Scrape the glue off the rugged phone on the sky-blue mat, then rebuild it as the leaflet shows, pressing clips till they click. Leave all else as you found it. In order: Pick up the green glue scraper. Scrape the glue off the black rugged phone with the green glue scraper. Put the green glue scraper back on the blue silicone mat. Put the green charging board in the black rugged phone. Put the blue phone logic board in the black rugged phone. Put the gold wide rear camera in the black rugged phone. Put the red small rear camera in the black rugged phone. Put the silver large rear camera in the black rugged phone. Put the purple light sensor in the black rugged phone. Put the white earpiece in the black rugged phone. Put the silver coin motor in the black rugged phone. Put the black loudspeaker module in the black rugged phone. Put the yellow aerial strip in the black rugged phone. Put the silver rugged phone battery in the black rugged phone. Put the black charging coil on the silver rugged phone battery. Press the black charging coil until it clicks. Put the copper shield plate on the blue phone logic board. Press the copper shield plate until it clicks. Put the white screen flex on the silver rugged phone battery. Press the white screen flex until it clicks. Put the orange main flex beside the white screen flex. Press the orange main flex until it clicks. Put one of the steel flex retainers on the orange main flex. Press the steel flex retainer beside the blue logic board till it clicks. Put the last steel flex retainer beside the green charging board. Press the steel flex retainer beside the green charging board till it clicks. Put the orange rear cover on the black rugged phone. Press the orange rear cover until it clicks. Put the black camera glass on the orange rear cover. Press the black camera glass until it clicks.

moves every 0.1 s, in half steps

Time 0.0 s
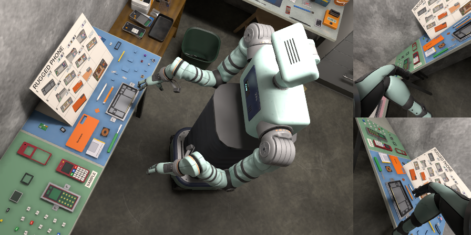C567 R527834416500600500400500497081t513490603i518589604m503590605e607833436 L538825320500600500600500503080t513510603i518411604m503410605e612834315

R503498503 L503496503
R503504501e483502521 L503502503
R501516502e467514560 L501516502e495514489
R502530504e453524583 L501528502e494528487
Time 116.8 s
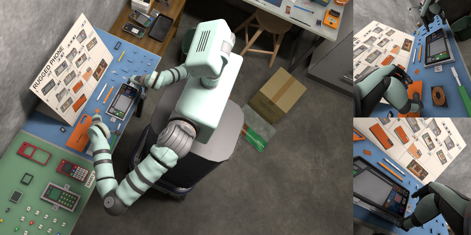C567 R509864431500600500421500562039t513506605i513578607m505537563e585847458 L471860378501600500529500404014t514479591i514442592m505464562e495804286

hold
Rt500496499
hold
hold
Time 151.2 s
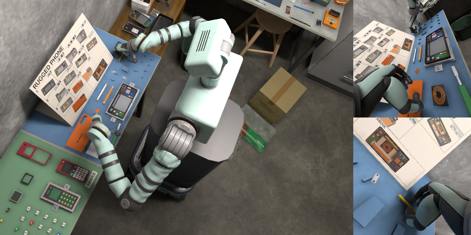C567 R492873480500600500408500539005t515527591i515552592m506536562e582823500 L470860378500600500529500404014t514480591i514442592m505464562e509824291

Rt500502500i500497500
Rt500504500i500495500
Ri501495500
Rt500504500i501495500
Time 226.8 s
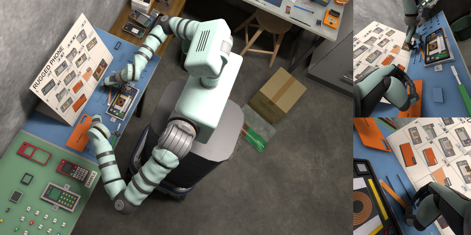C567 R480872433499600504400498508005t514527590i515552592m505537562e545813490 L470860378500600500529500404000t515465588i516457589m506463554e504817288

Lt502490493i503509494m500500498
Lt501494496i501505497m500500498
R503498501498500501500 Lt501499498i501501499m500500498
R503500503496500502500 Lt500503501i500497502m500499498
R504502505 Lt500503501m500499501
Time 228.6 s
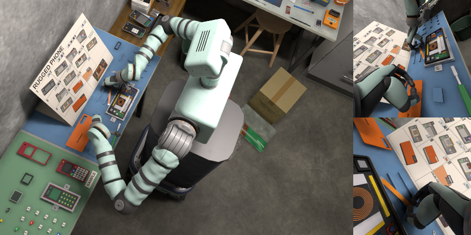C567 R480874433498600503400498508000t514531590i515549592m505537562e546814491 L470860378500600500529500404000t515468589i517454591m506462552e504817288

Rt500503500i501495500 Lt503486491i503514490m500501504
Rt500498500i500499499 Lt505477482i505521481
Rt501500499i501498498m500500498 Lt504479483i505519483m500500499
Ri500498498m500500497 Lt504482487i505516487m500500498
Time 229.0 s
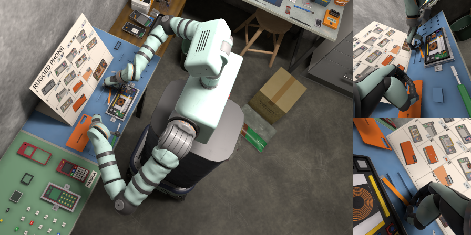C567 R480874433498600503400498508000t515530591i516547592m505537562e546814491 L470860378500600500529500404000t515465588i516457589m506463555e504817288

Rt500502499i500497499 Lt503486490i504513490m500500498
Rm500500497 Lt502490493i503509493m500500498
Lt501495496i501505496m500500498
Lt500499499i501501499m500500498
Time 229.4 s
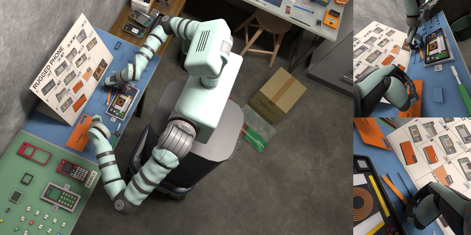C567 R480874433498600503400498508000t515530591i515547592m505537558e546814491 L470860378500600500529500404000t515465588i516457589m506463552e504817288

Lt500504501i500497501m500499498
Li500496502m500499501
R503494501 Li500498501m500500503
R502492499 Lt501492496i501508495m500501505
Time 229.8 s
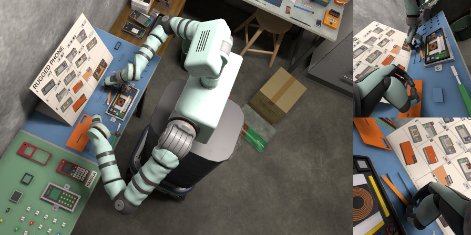C567 R480874433498600503400498508000t515530591i515546592m505537558e546814491 L470860378500600500529500404000t515468589i517454591m506463553e504817288

R502490499 Lt503481487i504518486
R503486501 Lt505476481i505521480m500500501
R501484502 Lt504481485i504517485m500500498
R500482500e493488505 Lt504484489i504514489
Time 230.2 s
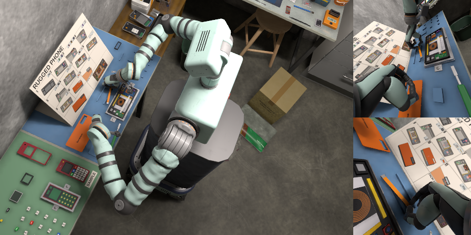C567 R480872433498600503400498508000t515530591i515546592m505537558e546813491 L470860378500600500529500404000t514465588i516457589m506463555e504817288

R502484499 Lt503489492i503511492m500500498
Lt502493495i503507495m500500498
R503496501 Lt501497497i501503497m500500498
Lt501502500i501499500m500500498
Lt500504501i500496502m500499499
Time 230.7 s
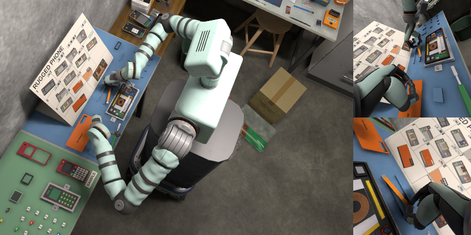C567 R480870433498600503400498508000t515530591i516546592m505537558e545812492 L470860378500600500529500404000t514465587i517456589m506463551e504817288

R503494501 Lm500499502
R503486501 Lt500498499i500502499m500500504
R507484497499502498500 Lt503486492i503514491m500501504
R521490489498506496500 Lt505477483i506521481
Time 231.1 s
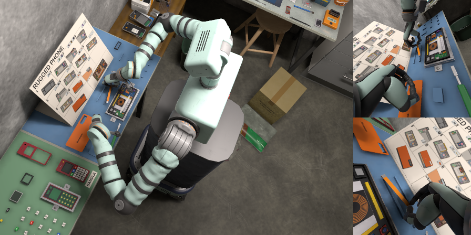C567 R481868433498600503400498508000t515530591i516546592m505537558e545811492 L470860378500600500529500404000t515465587i516457589m506463555e504817288

R541496480501512493500 Lt505479483m500499499
R564496468502520488500e507532475 Lt504482487i505516487m500500498
R580498459501526487500e509542466 Lt503486490i504513490m500500498
R584498457501528487500e514550457 Lt502490493i503510493m500500498
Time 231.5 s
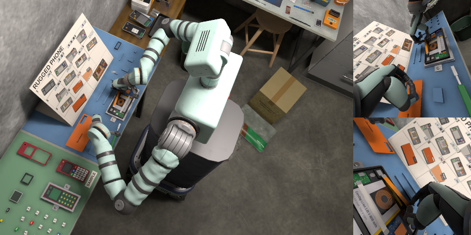C567 R491868428505600502402504519000t515530591i516546592m505537558e547818488 L470860378500600500529500404000t515465588i516457589m506463554e504817288

R571498463501524487500 Lt501494496i501506496m500500498
R550500474500516491500 Lt500499499i501502499m500500498
R529502487501508493500 Lt500504501i500497501m500499498
R514500496501504497500 Lm500499501
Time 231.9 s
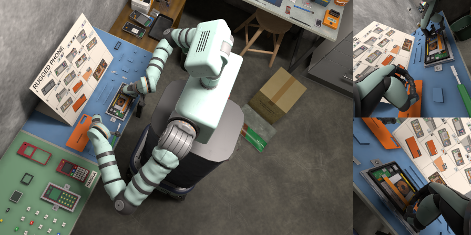C567 R504869420513599501407512534000t515530591i516546592m505537558e550826481 L470860378500600500529500404000t515465588i518457590m506463551e504817288

Lm500500503
R502498499500500500500 Lt501492495i501508495m500501505
Lt504481487i504518486
Lt505476481i506521481m500500501
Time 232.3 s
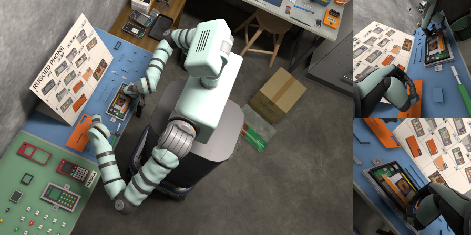C567 R505869420514599501407513535000t515530591i516546592m505537558e550827480 L470860378500600500529500404000t515466588i516457589m506463555e504817288

R503500501501498502500 Lt504479485i505518485m500500498
R504502500 Lt503484489i504514489
R504506500501498502500 Lt502488491i503511491m500500498
R503508501499498503500 Lt501492494i502507494m500500498
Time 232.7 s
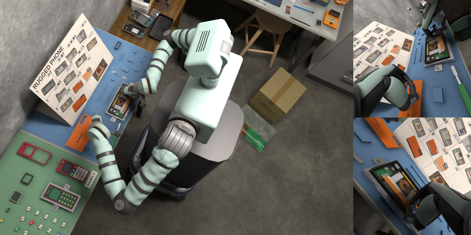C567 R505870420513599502407512534000t515530591i516546592m505537558e551827480 L470860378500600500529500404000t515465588i516457590m506463553e504817288

Lt501497497i502503497m500500498
R503500501 Lt500502500i501499500m500500498
R502500499 Lt500505501i500497502m500499499
Lm499499502
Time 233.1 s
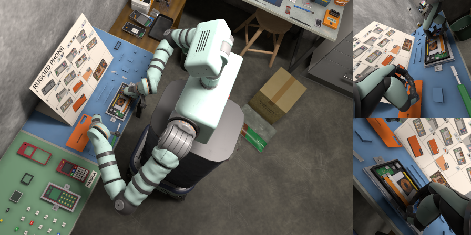C567 R505871420512599502406511533000t515530591i516546592m505537558e551827481 L470860378500600500529500404000t515466588i518456589m506463551e504817288

Lt500498499i500502499m499500504
Lt502485492i502513491m500501504
Lt504477483i504521481
Rt500500499i500501499m500500502 Lt505478483i505519482m500500499
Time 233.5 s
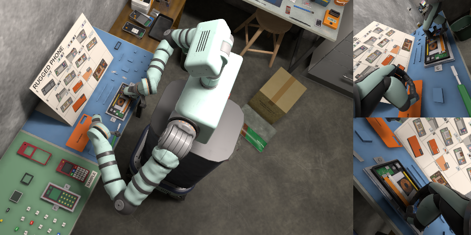C567 R505871420512599502406511533000t515530591i516546591m505537558e551827481 L470860378500600500529500404000t515465587i516457589m506463555e504817288

Rt500498500i499505500 Lt504482487i505516487m500500498
Rt500497500i499506500m500501503 Lt503486490i504513490m500500498
Rt500496501m500500502 Lt502490493i503510493m500500498
Rt500497500m500500502 Lt501495496i501506496m500500498
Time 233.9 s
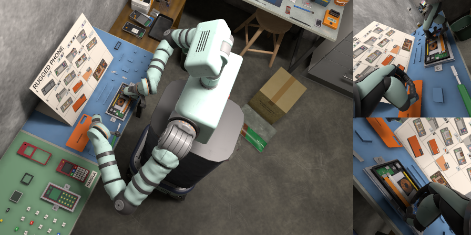C567 R505871420512599502406511533004t515528590i515551591m505537560e551827481 L470860378500600500529500404000t514465588i516457590m505463553e504817288

Lt501499499i501502499m500500498
Rm500500501 Lt500504501i500497501m500499498
R501496502t500501500 Lm500499501
Rt500501500 Lm500500503
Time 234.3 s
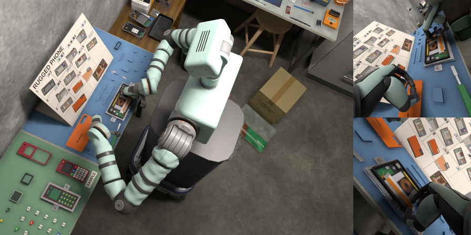C567 R505871420512599502406511533006t515526590i515552591m505537562e551827481 L470860378500600500529500404000t515467588i517455590m505462551e504817288

Lt501492495i501508495m500501505
R503498501 Lt504481487i504518486
Lt505476481i506521481m500500501
R503494501 Lt504481485i505517485m500500498
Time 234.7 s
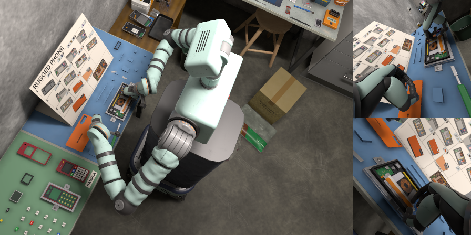C567 R505871420512599502406511533005t515527590i515552591m505537562e551826481 L470860378500600500529500404000t515465588i516457589m506463555e504817288

R503488501 Lt503484489i504514489
R503480501500500504500 Lt502489492i503510492m500500498
R504468500498500512500 Lt501493495i502507495m500500498
R504466500498500516500 Lt501498498i502503498m500500498
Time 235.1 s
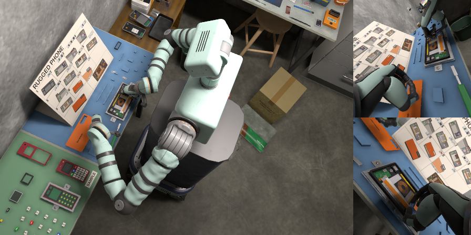C567 R505868420510600502406509533005t515527590i515552591m505537562e551827481 L470860378500600500529500404000t515465588i516457589m506463553e504817288

R504474500498500516500e502494510 Lt500502500i501498501m500499498
R504484500498500512500 Lt500504501i500496502m500499499
R503492501 Lm500499502
Lt501493496i500507495m500500504
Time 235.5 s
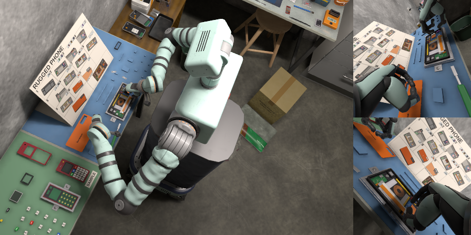C567 R505863420500600500406500533005t515527590i515552591m505537562e552826483 L470860378500600500529500404000t515468588i517454591m506462551e504817288

Lt503481487i504518485
Lt505476481i506521479
R503496501t502501501i500502501m500500501 Lt504481486i505517485m500500498
Rt518509502i498514507m500500511 Lt503484489i504515489
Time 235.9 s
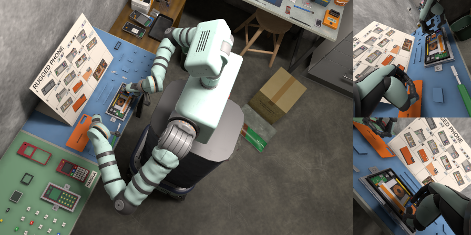C567 R505863420500600500406500533005t515527590i515553592m505537562e552826483 L470860378500600500529500404000t515465587i516457589m506462554e504817288

Rt534523496i499540507m498519536 Lt502489492i503511492
Rt536537485i504557494m497561539 Lt501493495i502508495m500500498
Rt521544475i506550483m499587512 Lt501497498i502503498m500499498
Rt499541473i507524487 Lt500502500i501499500m500499498
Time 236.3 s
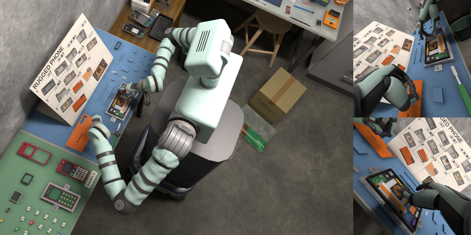C567 R505863420500600500406500533027t556561580i517609591m502592606e552826483 L470860378500600500529500404000t515465588i517457590m506462551e504817288

Rt491527481i505508494 Lt500504501i500497501m500499500
Rt496511490 Lm500501503
Rt498496503i497487512m500489507 Lt500501501i499499501m500501504
Rt496482511i493458522m499447514 Li500501501m500501504
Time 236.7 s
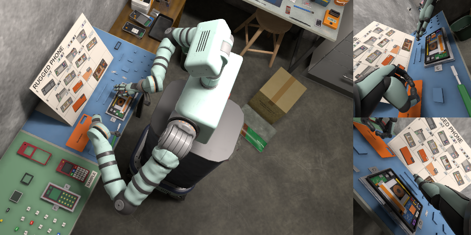C567 R505863420500600500406500533020t551585563i520614588m504622593e552826483 L470860378500600500529500404000t515468589i517454591m506462553e504817288

Rt486471512i493433518m501419489 Lt500499500m500501503
Rt476464504i497441507m502432466 Lt500498501i500502500
Rt475468496i500466499m504466463 Lt500498500m500500502
Rt483479496i501487498
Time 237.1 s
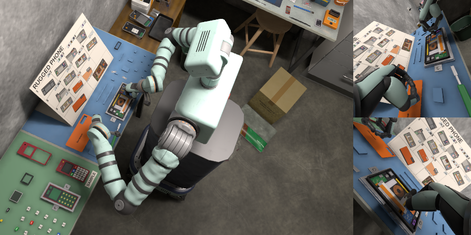C567 R505863420500600500406500533000t532554573i513550607m505540577e552826483 L470860378500600500529500404000t515467589i517456591m506463556e504817288

Rt490491497m500498494 Lt500499500
Rt495495498m500500495 Li500501499
R499498498t498498498i500497499 Lt501489495i501510494
R496500491t499499499 Lt503480486i504519485
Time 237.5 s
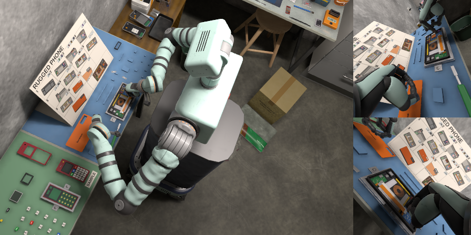C567 R505863420500600500406500533000t519539569i514544606m505537564e552826483 L470860378500600500529500404000t515466589i517456591m506463557e504817288

R488504483t499499499i500497499 Lt505477481i505521480m500500497
R479510472 Lt504481485i504518485
R478514470i500499500 Lt504484488i504515488
R485512476 Lt503488492i503511492m500500498
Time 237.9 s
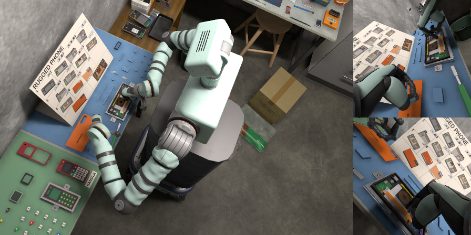C567 R501866415500600501406500533000t518537568i514541605m505537563e548827477 L470860378500600500529500404000t514464589i516458591m506463555e504817288

R492506486 Lt502493495i502507495m500500498
Lt501498498i501502498m500500498
Lt501502500i501498500m500500498
Lm500499500
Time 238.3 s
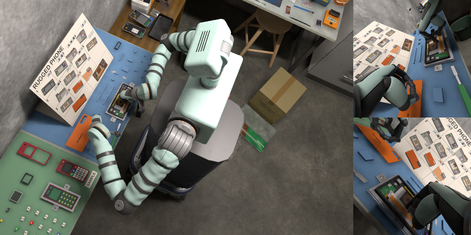C567 R499867413500600501406500533000t518537567i514541605m505537563e547827475 L470860378500600500529500404000t514465589i517456591m506463552e504817288

Lm500500502
Lt500497498i500504498m500500504
R501498502 Lt503486490i503513490
R501500502 Lt505478481i505520480
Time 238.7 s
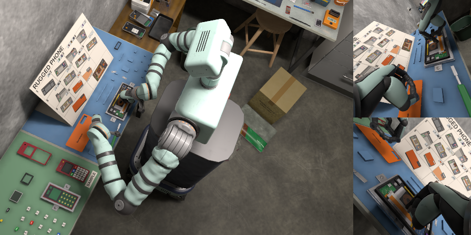C567 R499867413500600500406500533000t518537567i514541605m505537563e547827475 L470860378500600500529500404000t515465588i516457590m506463555e504817288

R503504501 Lt504480484i505518484m500500498
R503504501e493494505 Lt503484488i504514488
Re493494505 Lt503488491i504511491
R502500499 Lt502493494i503507494m500500498
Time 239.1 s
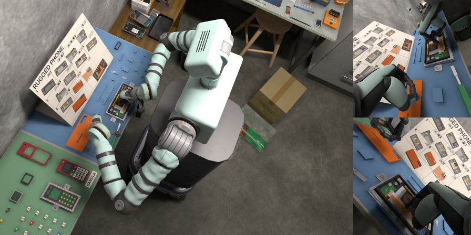C567 R499868413500600500406500533000t518537567i514541605m505537563e547826476 L470860378500600500529500404000t514465588i516457590m506463554e504817288

R504500498 Lt501497497i502503497m500500498
R506498498 Lt500502500i501499501m500500498
R505498496 Lt500503501i501497502m500499499
R505498496 Lm500500502
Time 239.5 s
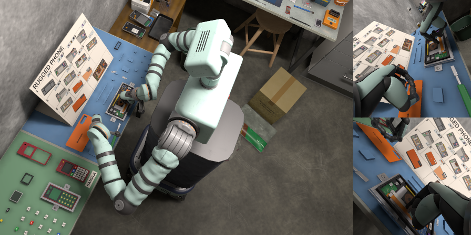C567 R499869412500600500406500533000t518537567i514541605m505537563e547827475 L470860378500600500529500404000t515466588i518456590m506463551e504817288

R507498497 Lt501497499i500503498m500500504
R506498498i500498499 Lt502485492i502514490m500501504
Lt505477483i505521481
R504496498 Lt505478482i505520481m500500499
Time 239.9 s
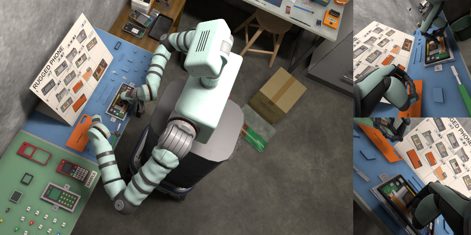C567 R500869412500600500406500533000t518537567i514542605m505537563e547827475 L470860378500600500529500404000t514465588i516457590m506463555e504817288

R504492498i501497499 Lt504481485i505517485m500500498
R504488498 Lt503485489i504514489m500500498
R504486498 Lt503489492i504510492m500500498
R503488501i499500500 Lt502494495i502506495m500500498
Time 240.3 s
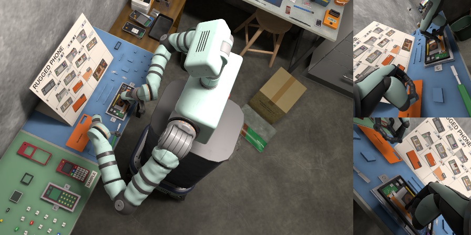C567 R500867411500600500406500533000t517537567i515538604m505537563e547828474 L470860378500600500529500404000t514465588i516457590m506463553e504817288

R501492502i499503501 Lt501498498i502502498m500500498
Ri500501500 Lt501503501i501497501m500499498
Ri500502501 Lt500503501m500499500
Lm500500503
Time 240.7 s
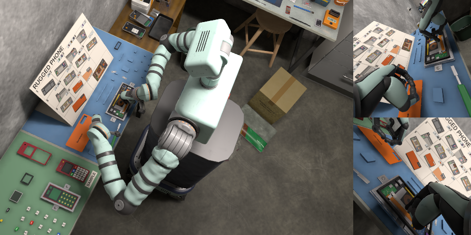C567 R500866412500600500406500533000t517537567i515538604m505537563e547828474 L470860378500600500529500404000t515467588i517455590m506462551e504817288

R503496503i500501500 Lt502490494i502510494m500501505
R505496507i500501500 Lt504480486i504519485
R507498517 Lt505476480i506521480m500500501
R512498532i499501501 Lt504480484i505518484m500500498
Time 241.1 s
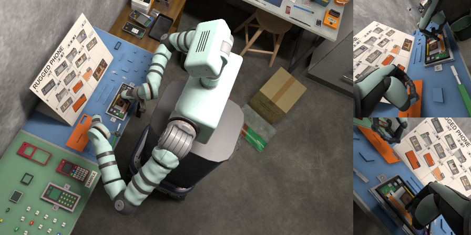C567 R500866412500600500406500533000t517537567i515538604m505537563e548827476 L470860378500600500529500404000t515465588i516457589m506463556e504817288

R515498546i499500500e515482546 Lt504484487i505515487
R517498554i500502501e517478554 Lt503488491i504512491m500500498
R516500547i500502501e518480547 Lt502492494i503508494m500500498
R512504532e515488530 Lt501496497i502504497m500500498
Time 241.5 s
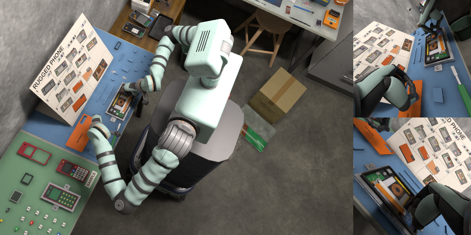C567 R504867423500600500406500533000t517537567i515540605m505537563e552824486 L470860378500600500529500404000t515465588i516457590m506463553e504817288

R508502518500500500500 Lt500501499i501499500m500500498
R505500507 Lt499503501i500497502m500499499
Lm500499502
Lt500499499i500502499m500500504
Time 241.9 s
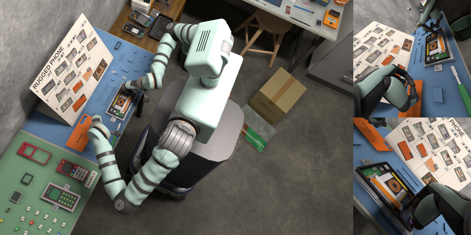C567 R504867426500600500406500533000t517537567i515540605m505537563e553823488 L470860378500600500529500404000t514467588i517455591m506463551e504817288

R501498502 Lt503486491i503513489m499501504
Lt505477482i505521480
Lm500499499
Lt504482486i505516486m500500498
Lt503486490i504513490m500500498
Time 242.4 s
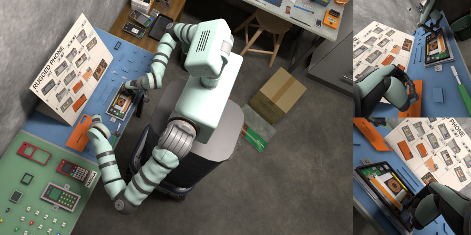C567 R504867426500600500406500533000t517537567i515540605m505537563e553823488 L470860378500600500529500404000t514465588i516457589m505463554e504817288

R503500501 Lt502490493i503510493m500500498
R503502501 Lt502494496i502506496m500500498
R502504499 Lt501499499i501502499m500500498
R502502499 Lt501503501i501498502m500499498
